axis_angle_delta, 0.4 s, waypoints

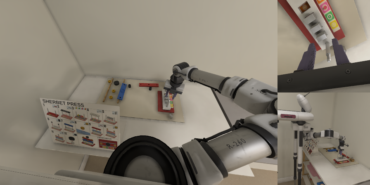R 679 -155 935, 1 0 -100, -30 -96 0, 36. Base. Head 7 50. Camera 247 9 1462, 64 8 -77, 12 -99 0

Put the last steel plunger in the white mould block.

position: -6.9 -1.7 2.3; rotation: 0.01 0.00 -1.00 25.4; gripper: 4.1
base: 0.0 0.0 0.0
